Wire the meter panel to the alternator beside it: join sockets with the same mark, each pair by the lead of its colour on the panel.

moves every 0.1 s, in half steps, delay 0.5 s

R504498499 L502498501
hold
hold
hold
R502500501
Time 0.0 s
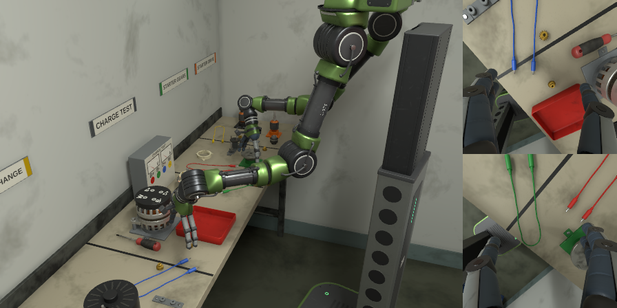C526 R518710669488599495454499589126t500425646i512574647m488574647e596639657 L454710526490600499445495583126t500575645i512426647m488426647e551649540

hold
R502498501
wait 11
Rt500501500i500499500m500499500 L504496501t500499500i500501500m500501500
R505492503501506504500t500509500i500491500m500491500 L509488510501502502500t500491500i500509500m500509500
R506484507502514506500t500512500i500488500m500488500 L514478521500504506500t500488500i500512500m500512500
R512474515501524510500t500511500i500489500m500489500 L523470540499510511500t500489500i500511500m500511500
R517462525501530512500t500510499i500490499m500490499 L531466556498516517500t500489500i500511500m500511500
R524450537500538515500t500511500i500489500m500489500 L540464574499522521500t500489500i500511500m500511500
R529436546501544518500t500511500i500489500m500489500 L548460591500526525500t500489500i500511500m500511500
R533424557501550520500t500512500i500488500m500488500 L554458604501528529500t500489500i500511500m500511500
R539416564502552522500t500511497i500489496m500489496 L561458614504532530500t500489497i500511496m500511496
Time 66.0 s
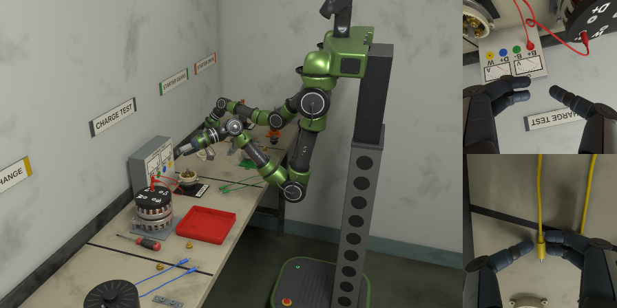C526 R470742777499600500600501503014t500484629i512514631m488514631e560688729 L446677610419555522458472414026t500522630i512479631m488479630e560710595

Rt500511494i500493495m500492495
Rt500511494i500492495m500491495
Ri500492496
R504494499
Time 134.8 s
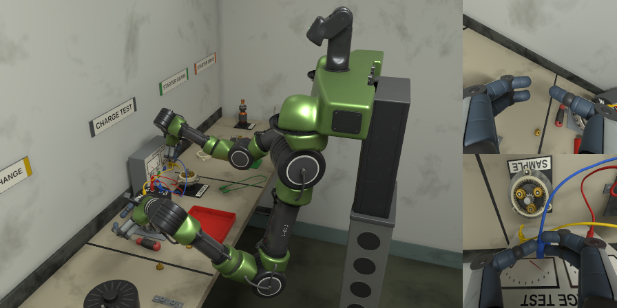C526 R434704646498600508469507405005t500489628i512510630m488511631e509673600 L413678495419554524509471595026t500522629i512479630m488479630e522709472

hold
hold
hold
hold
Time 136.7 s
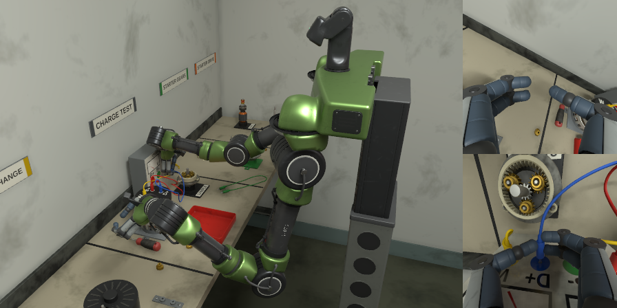C526 R430718647505599513474514404005t500489628i512510630m488511631e505669598 L413678496419554524509471595026t500522629i512479630m488479630e522709472

hold
hold
R494498502501498502500t500511494i500491495m500490495
R489498505t500512493i500490494m500490494
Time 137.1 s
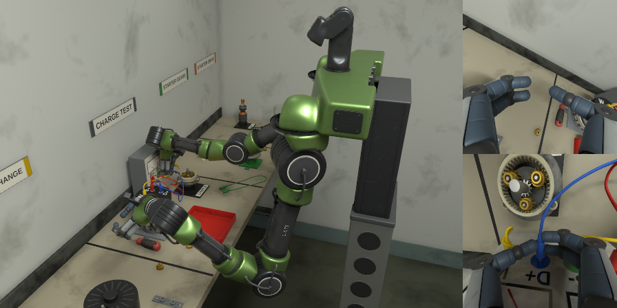C526 R429718647505599513474514404005t500489628i512510630m488511631e504667599 L413677495419554524509471595026t500522629i512479630m488479630e522709472

R485496506501498504500m500489494
R481496507503500505500
R479496507503500505500
R479496507503500505500
R481494507502498506500
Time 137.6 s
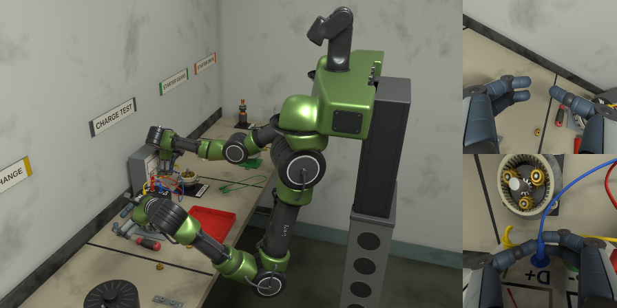C526 R428718647505599513474514404005t500489628i512510630m488511631e504667599 L413677495419554524509471595026t500522629i512479630m488479630e522709472

R481494507
R483496506
R485496506
R491496504
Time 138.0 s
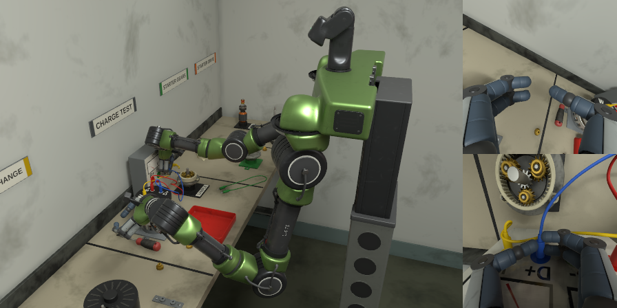C526 R427718648503599514474514404005t500489628i512510630m488511631e503666599 L413677495419553524509471595026t500522629i512479630m488479630e522709472

R496496501
R500496500
R502496499
hold
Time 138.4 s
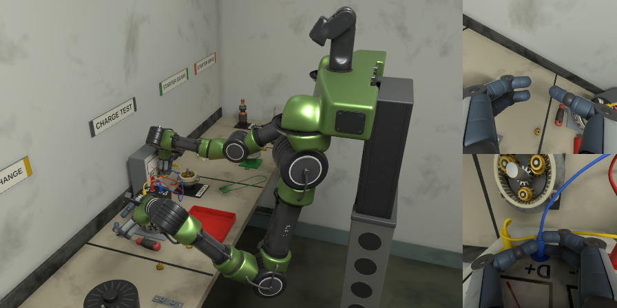C526 R426718648500599515474514404004t500490627i512510630m488511631e504666599 L414677495419553524509471595026t500522629i512479630m488479630e522709472

hold
hold
hold
hold
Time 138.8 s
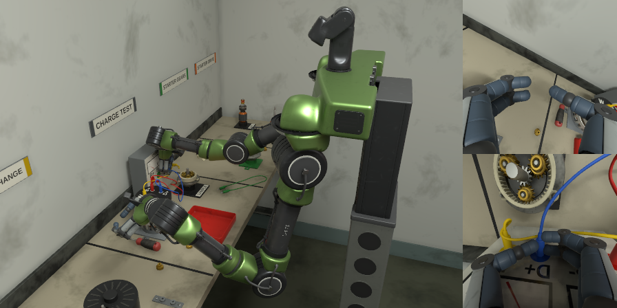C526 R426718648500599515474514404004t500490627i512510630m488511631e505668599 L413677496419554524509471595026t500522629i512479630m488479630e522709472

Rt500509495i500491496m500491495
Rt500501498i500499498m500498497
Rt500492501i500507500m500506499
Rt500489502i500510500m500509500
Rt500489503i500510501m500510501
Rt500494502i500506501m500505501
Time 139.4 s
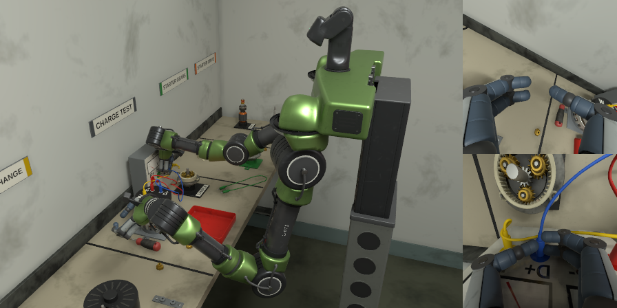C526 R426718648500599515474514404004t500490627i512510630m488511631e505668599 L413678495419554524509471595026t500522629i512479630m488479630e522709472

Rt500498500i500502500
hold
R505492497t500501500
R509480494
R514466492
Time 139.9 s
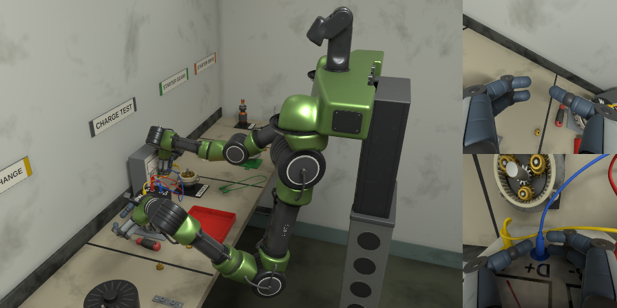C526 R426718648500599515475514404019t500481629i512517630m488517630e505668599 L413678495419554524509471595026t500522629i512479630m488479630e522709472

R524456490
R537458490502496499500
R552470493505490503500
R569486496505482505500
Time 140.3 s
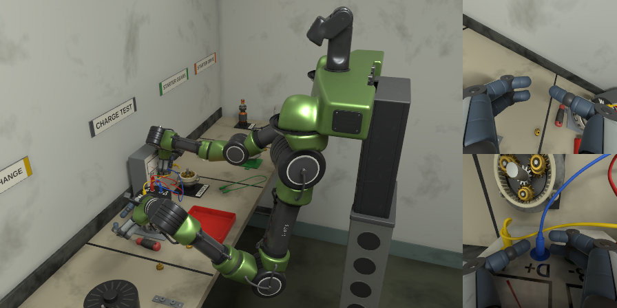C526 R426718648500599515475514404026t500478629i512521630m488521631e505668599 L413678496419554524509471595026t500522629i512479630m488479630e522709472

R586494498508474506500
R598498497510468508500
R608502495511462510500
R613506491507456511500
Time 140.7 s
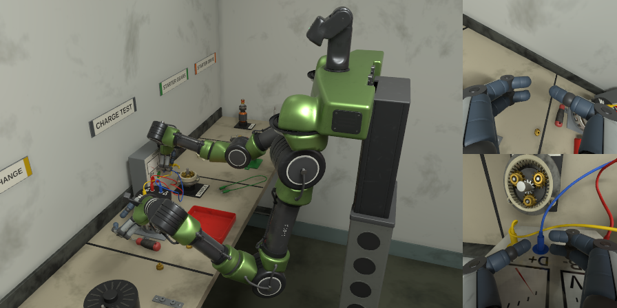C526 R429711646500599515475515404025t500479630i512521630m488521631e508672597 L413678495419554524509471595026t500522629i512479630m488479630e522709472

R617512488504450509500
R616520484499446502500
R613530483490448494500
R609536482486454487500
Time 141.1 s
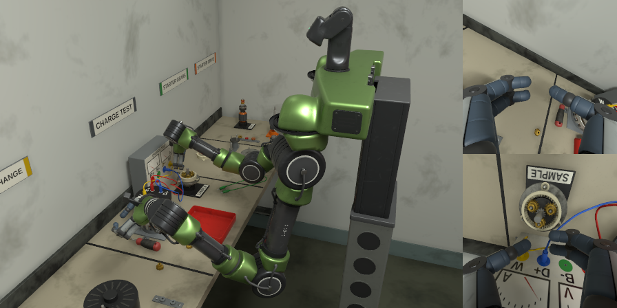C526 R443709646493598519489518402025t500479630i512521630m488521631e523689594 L413678496419554524509471595026t500522629i512479630m488479630e522709472

R603540484484462479500
R594540486486470477500
R584538489488476476500
R568538491491482480500
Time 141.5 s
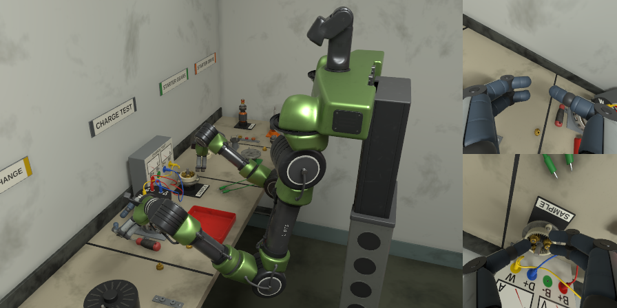C526 R464712644482597518517521404025t500479630i512521630m488521631e547704589 L413677495419554524509471595026t500522629i512479630m488479630e522709472

R546540494492488486500
R526540497496494491500
R510538499
R504528499
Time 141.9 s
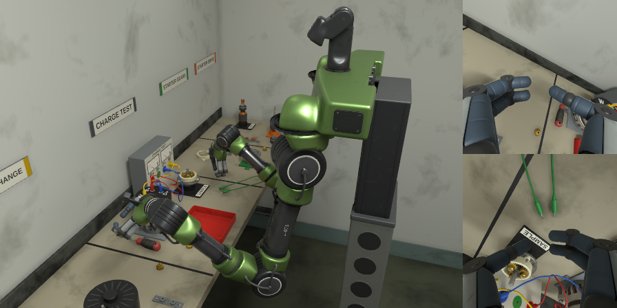C526 R482719640489599506543510410025t500479630i512521630m488521631e562708586 L413678496419554524509471595026t500522629i512479630m488479630e522709472

R502514499
hold
hold
hold
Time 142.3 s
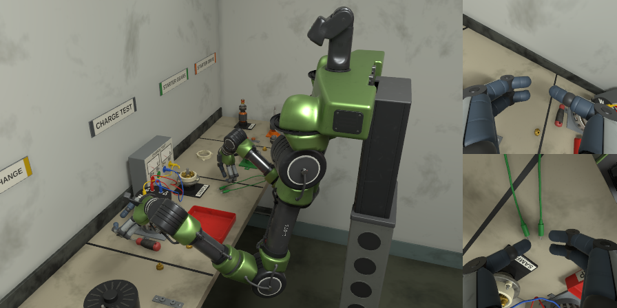C526 R492726639499600500552500414025t500479630i512521630m488521631e568709584 L413677496419554524509471595026t500522629i512479630m488479630e522709472

hold
hold
hold
hold
hold
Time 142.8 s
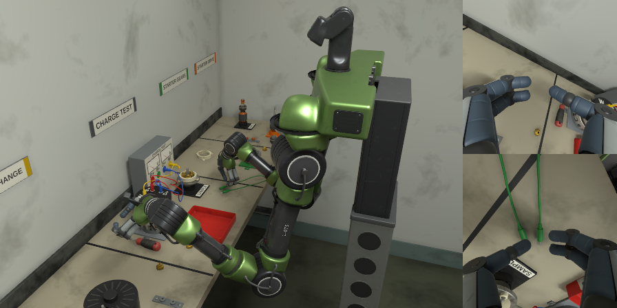C526 R492730639500600500552500414025t500479630i512521630m488521631e569710583 L413678496419554524509471595026t500522629i512479630m488479630e522709472

hold
R501512498500508500500t500502499i500499500m500499500
R501524498500514500500t500506497i500496499m500496498
R501538496500518500500t500502499i500499500m500498500
R501542498500516500500t500506497i500495498m500495498
R501540498500512500500t500501500i500499500m500499500
R501534498t500505498i500496499m500496499
R502526499t500497502i500501501m500501501
R502520499
R502514499
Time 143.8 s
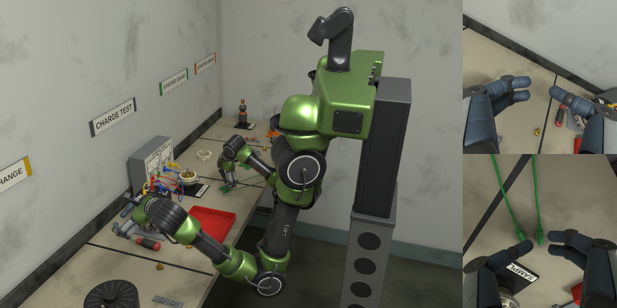C526 R492733639500600500546500411019t500482628i512519630m488518630e570710583 L413678496419554524509471595026t500522629i512479630m488479630e522709472

R502510499
Rt500499501
hold
hold
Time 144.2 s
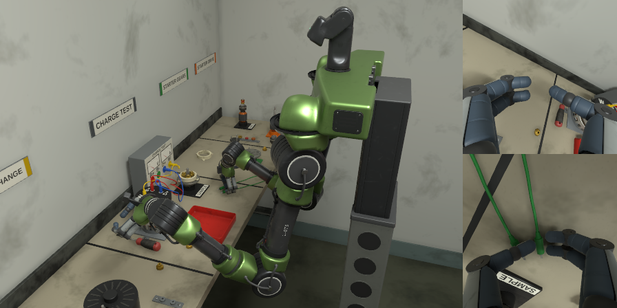C526 R492740638500600500541500409013t500485627i512516629m488515629e571710582 L413678496419554524509471595026t500522629i512479630m488479630e522709472

Rt500503501i500496500m500495500
hold
Rt500503501i500496500
Rt500504501i500496500m500495500
